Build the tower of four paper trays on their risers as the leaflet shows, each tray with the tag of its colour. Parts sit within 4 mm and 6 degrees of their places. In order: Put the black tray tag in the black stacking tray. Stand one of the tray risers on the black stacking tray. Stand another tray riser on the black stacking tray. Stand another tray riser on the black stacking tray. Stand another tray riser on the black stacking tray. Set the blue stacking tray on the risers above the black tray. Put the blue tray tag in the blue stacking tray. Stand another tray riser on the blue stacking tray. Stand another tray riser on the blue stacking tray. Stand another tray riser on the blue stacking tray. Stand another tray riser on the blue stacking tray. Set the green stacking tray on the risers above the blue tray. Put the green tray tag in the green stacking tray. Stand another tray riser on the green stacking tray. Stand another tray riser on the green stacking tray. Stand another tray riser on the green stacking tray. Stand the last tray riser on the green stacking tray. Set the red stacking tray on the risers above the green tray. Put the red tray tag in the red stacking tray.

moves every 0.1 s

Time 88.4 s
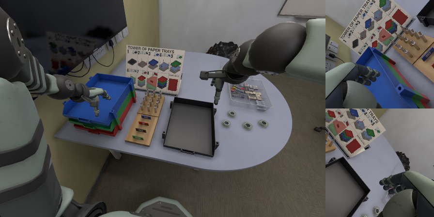C549 R547572340500600500518500598081t513490603i518589604m503590605r489590602e578509258 L435598347499600499482499402080t513510603i518411604m503411605r489410602e458506280

R500499499 L500499499
hold
Li501500500r500509501
Lm501500500r500536496
Li502500500m502500500r502554473
Lr502545457
Lr502522462
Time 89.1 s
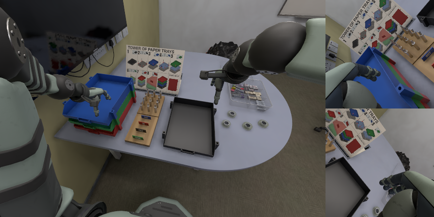C549 R547572340500600500518500598081t513490603i518589604m503590605r489590602e578509258 L435598347499600499482499402080t513510603i520411604m505411605r491463579e458506280

Lr501504480
Lr500501493
Lr500500496
Lr500499496
Ri501500500r500491501
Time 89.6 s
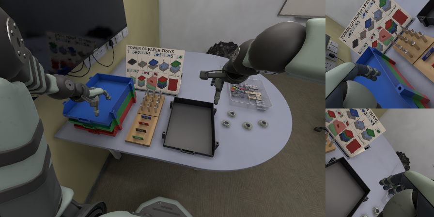C549 R547572340500600500518500598081t513490603i518589604m503590605r489590602e578509258 L435598347499600499482499402080t513511603i520411604m505411605r491467557e458506280

Rm501500500r500464495 Lr500499499
Ri502500500m502500500r502446473
Rr502456456
Rr502479460
hold
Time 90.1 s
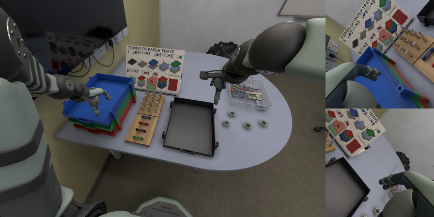C549 R547572340500600500518500598081t513490603i520589604m505590605r491534570e578509258 L435598347499600499482499402080t513511603i520411604m505411605r491466556e458506280

hold
Rr500500497
R500497498 L500497499
R500491498e500492501 L500490499e500492501
R500482499e500483501 L500481499e500483501
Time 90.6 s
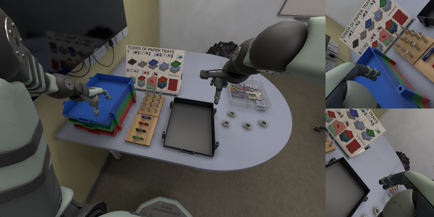C549 R547572340500600500518500598081t513489603i520589604m505590605r491533556e578509258 L435598347499600499482499402080t513511603i520411604m505411605r491466556e458506279

R501475499e499478501 L500475498e501478500
R501474499e499478500 L500474498e501478499
R500475499e499479501 L501476499e500479500
R500479499e500480502 L501479499e500480502
R500482499e500480502 L500482499e500480503
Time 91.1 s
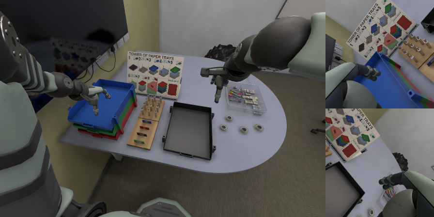C549 R547570340500600500518500598081t513489603i520589604m505590605r491533555e578508258 L435597347499600499482499402080t513511603i520411604m505411605r491466556e458506279

R500487499e501482503 L500487499e499483506
L500494499
hold
hold
hold
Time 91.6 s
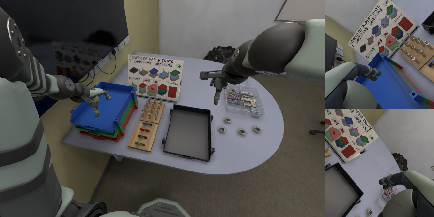C549 R547572340500600500518500598081t513489603i520589604m505590605r491533555e578509258 L435599347499600499482499402080t513511603i520411604m505411605r491466556e458506280

hold
B500500498
B500499489
B499497474
B498496458
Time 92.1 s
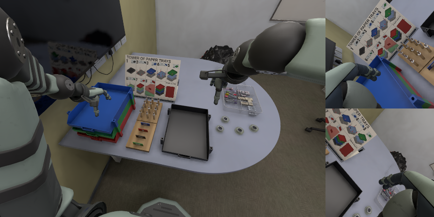C549 R548572340500600500518500598081t513489603i520589604m505590605r491533555e579509258 L435599347500600499482499402080t513511603i520411604m505411605r491466556e459506280

B497495445
R503499497 B497494436
B496493430
B496493429
B496493431
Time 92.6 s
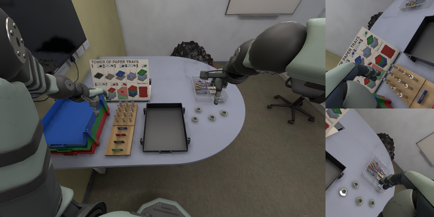C549 R547572340500600500518500598081t513489603i520589604m505590605r491533555e578509258 L435598347499600499482499402080t513511603i520411604m505411605r491466556e458506280

B497494438
B498495449
B499496463
B499498479
hold
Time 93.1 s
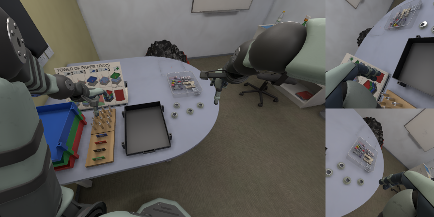C549 R547572340500600500518500598081t513489603i520589604m505590605r491533555e578509258 L435598347499600499482499402080t513511603i520411604m505411605r491466556e458506280

hold
hold
hold
hold
hold
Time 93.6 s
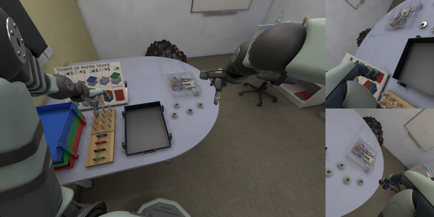C549 R547572340500600500518500598081t513489603i520589604m505590605r491533555e578509258 L435598347499600499482499402080t513511603i520411604m505411605r491466556e458506280

hold
hold
R499507499500499500500t500501500i500496501m500499500 L494514494500497501500t500499500i500504501m500501500
R499515499500498500500t500505501i500493501m500495500 L488530488500494503500t500496501i500507501m500505500
R499519500500497500500t500508501i500490501m500492500 L485542484500492504500t500492501i500510501m500508500
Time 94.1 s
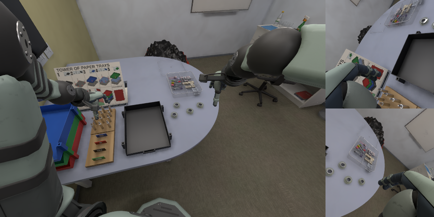C549 R547574340500600500517500599081t513490603i520587605m505589605r491533555e579510259 L433602345498600499485499401080t513510603i520413605m505411605r491466556e458508283

R499520500500497500500t500510501i500489500m500490500 L483547483500491505500t500490501i500511500m500510500
R498522500500497500500t500511500i500489500m500489500 L481549481500491505500t500489500i500511500m500511500
R498524499500497500500t500511500i500489500m500489500 L480549480500491506500t500489500i500511500m500511500
R498523499500497500500t500511500i500489500m500489500 L480549480501490506500t500489500i500511500m500511500
R499521499501497500500t500511500i500489500m500489500 L481549481501490505500t500489500i500511500m500511500
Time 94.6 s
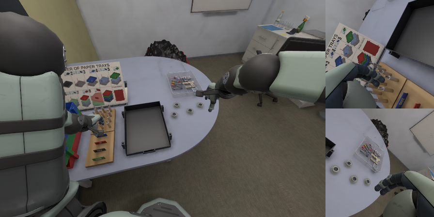C549 R546586341500600500512500599054t513505604i520570606m505573605r491533555e581513264 L424628336489599498501498400054t513495604i520430606m505427605r491466556e452520300

R499519499500498500500t500511500i500495500m500489500 L482549481500490505500t500488500i500510500m500512500e493545538
R499516499500498500500t500504500i500496500m500495500 L482548482500491505500t500489500i500505500m500511500e498549535
R500513499t500503500m500496500 L484542484500492504500t500497500i500504500m500505500e500547528
R501509499i500497500 L487535486500493504500t500497500m500503500e502540521
R500507498t501514497i499492498m500492498r500501498 L491524490501495503500t500498499i500503499m500502499e503530514
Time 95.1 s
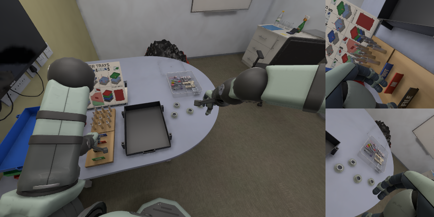C549 R546595341500600500508500600033t513516605i520560606m505562605r491533555e582515267 L413654326480598495519499402028t513482605i520442606m505441605r491466556e449543316

R500506498t500502500i500500499m500499500r500501500 L495515493501497502500t501487497i499507498m500507498r500500498
Ri500502500 L497507496t500498500i500499500m500501500r501500500
Rr500500501 Lt500495499i500502500m500502500r500500499
Lt499504501i501496501m500497501r500500501
hold
hold
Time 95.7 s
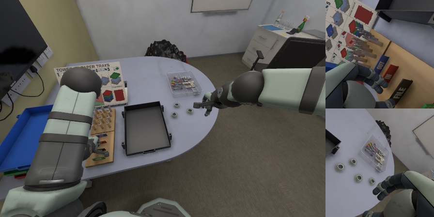C549 R546597341500600500508500600030t513518605i520560605m505561605r491534555e582516268 L412658325479598496521500402021t513477604i520443605m505443605r492466555e450548318

Lt500502501i500499500
hold
R501499498 L500498498
hold
hold
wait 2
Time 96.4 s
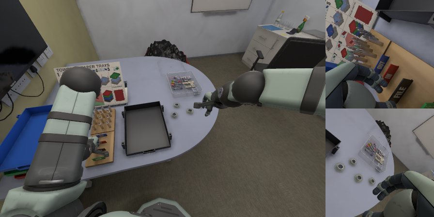C549 R546597341500600500508500600030t513518605i520560605m505561605r491534555e582516268 L412658324479598496521500402024t513479605i520442605m505443605r492466556e449548318

Le495496499
Le479490495
Le468486492
Le464487490
Le464489489
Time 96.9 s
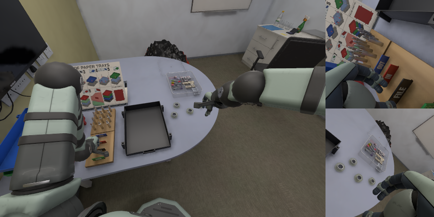C549 R546597341500600500508500600030t513518605i520560605m505561605r491534555e582516268 L412658324479598495521500402024t513479605i520442605m505443605r492466556e438543315

L500499500e464492487
Le463494485
Lt500498500i500501500m500501500e465497485
L501502500t500494500i500504500m500504500e478503492
L503507502i500505500m500505500e494508502
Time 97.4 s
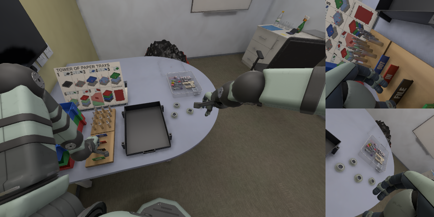C549 R546597341500600500508500600030t513518605i520560605m505561605r491534555e582516268 L412659325479598495521500402021t513477605i520443605m505444605r492466556e420541308

L503510503t500494500i500505500m500505500e501511506
L502510501t500495500i500505500m500505500
L501508499t500495500i500505500m500505500
L501506499t500495500i500505500m500505500
L500504499t500495500i500505500m500505500
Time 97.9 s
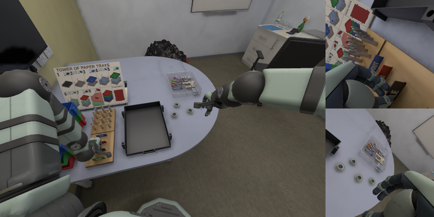C549 R546597341500600500508500600030t513518605i520560605m505561605r491534555e582516268 L413663325479598495521500402005t513469605i520451605m505452605r492466556e420546310

Lt500494500i500505500m500505500
L500500499i500505500m500505500
L500501499t500495498i499502499m500502499
Lt501489495i499503498m500503497r500500498
Lt502484493i498505497m499505496
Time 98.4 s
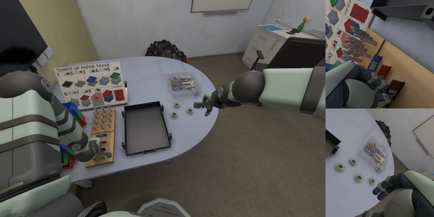C549 R546597341500600500508500600030t513518605i520560605m505561605r491534555e582516268 L412664326479598495521500402000t512466605i520455605m505454605r492466555e420547311

L502488498m499506496r500500497
L506470499500500501500i498507498m499507497
L519459501500500502500t502487495i499507497r500500498
L532458503500500503500r500500498
L544469505500500504500r500500498
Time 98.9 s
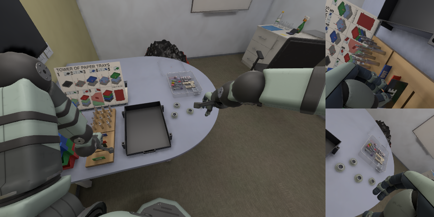C549 R546597341500600500508500600030t513518605i520560605m505561605r491534555e583516268 L418652326478597495521500402000t513465604i520454605m505454605r492466552e433533308

L552483508501501505500
L556497503501501505500r500500498
L557505494500500505500e588519494
L557510489501500506500e567524494
L556513490501500506500r500499498e543527497
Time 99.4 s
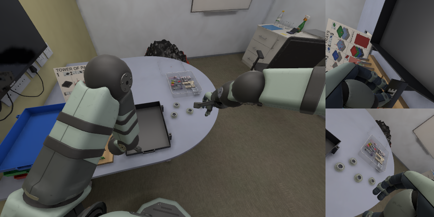C549 R546597341500600500508500600030t513518605i520560605m505561605r491534555e581516268 L448648327467594497519503402000t513465604i520455605m505454605r492466549e476538308

L556515494502500505500e527528502
L555516498501500504500e519530504
L550514499501501504500e520526500
L543511499501501504500r500499499e519523497
L532508499e510520500
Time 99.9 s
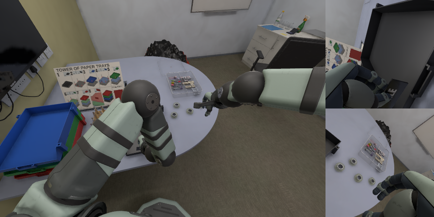C549 R546597341500600500508500600030t513518605i520560605m505561605r491534555e582516268 L473655326460592499518507402000t513465604i520455605m505454605r492465547e489552307

L520505499500500501500e505514501
L509503500500500501500e504507500
Le503504499
L499500499
L499499499
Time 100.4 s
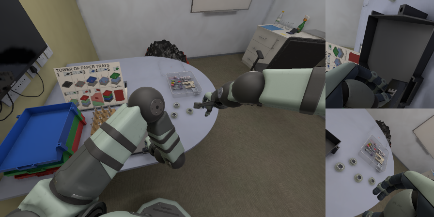C549 R546597341500600500508500600030t513518605i520560605m505561605r491534555e581516268 L481657326457591499518507402000t513465604i520455605m505454605r492464547e491555308

hold
hold
hold
L498500500
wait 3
L499502499501501501500
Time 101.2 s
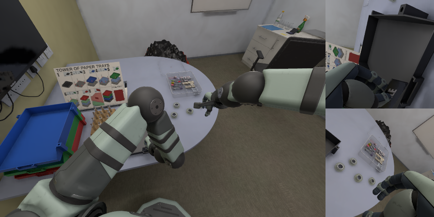C549 R546597341500600500508500600030t513518605i520560605m505561605r491534555e581516268 L481657326458591499518507402000t513465604i520455605m505454605r492464547e490555308

L500505499502501501500
L500507499
L499507500
L499505502
L501502503
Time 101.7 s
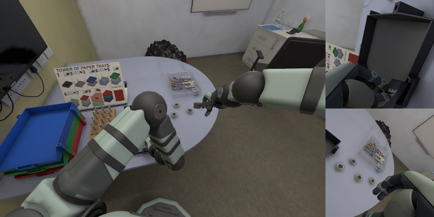C549 R546597341500600500508500600030t513518605i520560605m505561605r491534555e581516268 L481660327457590501517509402000t513465604i520455605m505454605r492464547e492559307

L503501502501500499500
L504501500501500498500
L500503499502500493500
L496505498502500488500
L494508497502500487500
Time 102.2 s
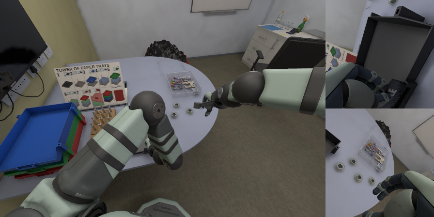C549 R546597341500600500508500600030t513518605i520560605m505561605r491534555e581516268 L481662327465594503518510402000t513465604i520455605m505454605r492464547e490559309

L494509497503500488500
L496507497502500493500
hold
hold
hold
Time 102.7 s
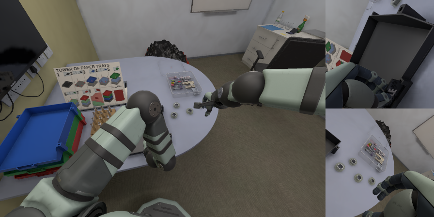C549 R546597341500600500508500600030t513518605i520560605m505561605r491534555e581516268 L481665326476597505519510402000t513465604i520455605m505454605r492464547e488561310

L499499500t501490496i498505498m500506497
L499498500t500497499i499502499m500502499
Lt500501500i500499500m500499500
L499498499
L499499499i501499500m500499500
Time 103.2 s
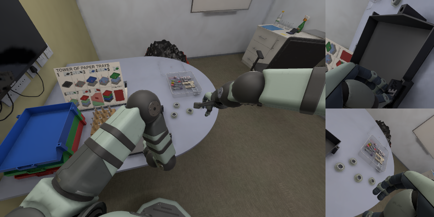C549 R546597341500600500508500600030t513518605i520560605m505561605r491534555e582516268 L481665327476597505519510402001t512467605i520453605m505453605r492464547e488560310

Lt500501500i500499500m500499500
Lt500503500i500497500m500497500
L499497500t500508500i500493500m500494500r500501502
L497486502t500510500i500490500m500491500r500502505
L492476506500500499500t500512500i500489500m500489500r500502507
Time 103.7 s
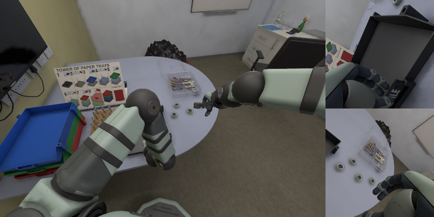C549 R546597341500600500508500600030t513518605i520560605m505561605r491534555e581516268 L480662327475597505519510402014t512473605i520447605m505447605r492465549e487558310

L481477516500499498500t500512500i500489500m500489500
L470484528500498497500t500508500i500493500r500500504
L463490535499498496500e442482516
L460491538499499496500
L460491538500499496500r500500501
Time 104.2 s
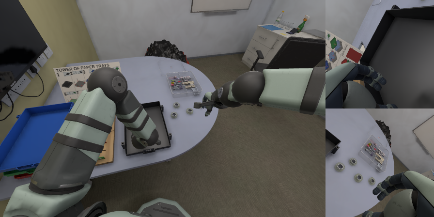C549 R546597341500600500508500600030t513518605i520560605m505561605r491534555e582516268 L465654341481598503522508403035t512484605i520436605m505436605r492466555e464546316

L461490537500499496500
L461490536500499496500
L461491536500498496500
L461491537500498496500
L461491537499499496500
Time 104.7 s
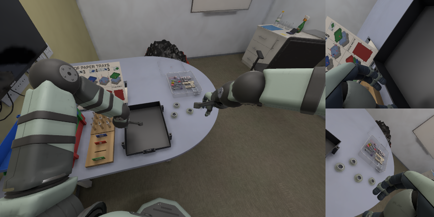C549 R546597341500600500508500600030t513518605i520560605m505561605r491534555e582516268 L445650361488599502526505404036t512485605i520436605m505436605r492466556e437541314

L462491537500499497500
L462491537500499497500
L462490536500499496500
L461490536500499496500
L461491536500498497500
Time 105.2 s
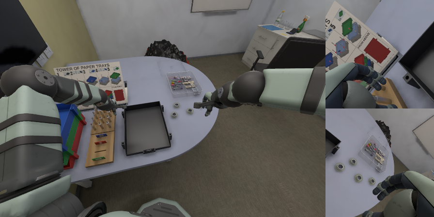C549 R546597340500600500508500600030t513518605i520560605m505561605r491534555e582516268 L426646379494600501528503404036t512485605i520436605m505436605r492466556e424544311

L463492534500498497500
L469493530500499497500
L474495524500499498500
L483500516500499498500
L491504508
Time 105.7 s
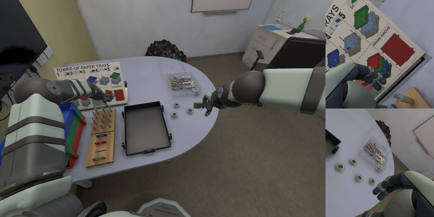C549 R546597340500600500508500600030t513518605i520560605m505561605r491534555e582516267 L409644396500600500530500405036t512485605i520436605m505436605r492466556e421554314

L497503502
hold
hold
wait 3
L502499499
L503498498
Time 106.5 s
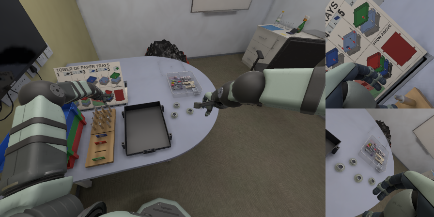C549 R546597340500600500508500600030t513518605i520560605m505561605r491534555e582516267 L408645397500600500531500405036t512485605i520436605m505436605r492466556e422556314

hold
hold
hold
L500509499t500498500i499501500m500502500
L501518498t500494500i499505500m500505500
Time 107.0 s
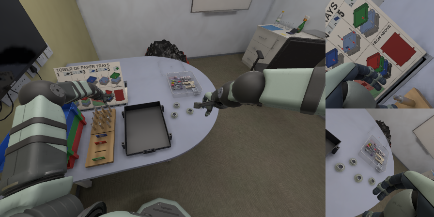C549 R546597340500600500508500600030t513518605i520560605m505561605r491534555e582516268 L409646397500600500531500405035t512485605i520436605m505437605r492466556e422557315

L501522498500499501500
L501518499t500495500i500504500m500505500
L501515499t500495500i500504500m500505500
L501511499t500496500i500504500m500505500
L501506498t500496500i500504500m500505500
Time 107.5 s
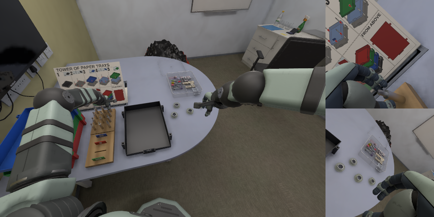C549 R546597340500600500508500600030t513518605i520560605m505561605r491534555e582516267 L409656397499600500531500405020t512477605i520443605m505444605r492466556e423564316

L500502498t500496500i500504500m500505500
Lt500495500i500504500m500505500
L501500499t500495500i500504500m500505500
L501500499t500495500i500504500
L501497498t500498500i500505500
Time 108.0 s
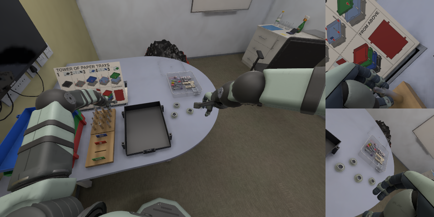C549 R546597340500600500508500600030t513518605i520560605m505561605r491534555e582516267 L409657397499600500531500405008t512471605i520448605m505452606r492466556e423565317

L501483498t501496499i500501500m500502499
L504468499500501500500t501490497i499503499m500504498r500500498
L517459500500504500500t502485494i499505497m500506497
L531460500500506500500i499507497r500500497
L545474501500509500500t502487495i499510496m500505498
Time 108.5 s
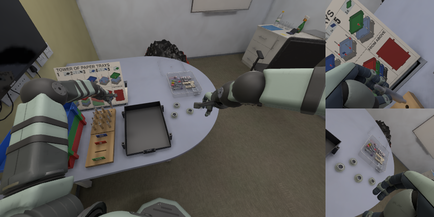C549 R546597340500600500508500600030t513518605i520560605m505561605r491534555e582516267 L415643397500600500527500404003t513467603i520447606m505456604r492466553e424553314

L553489502500511500500t501489496i498512496m500503499r500500498
L556498504500512500500i497513496m500501500r500500498e522500507
L557499504500511500500r500500498e523503507
L557500503500511500500
L557499502500512500500t503489496m500499500r500500498
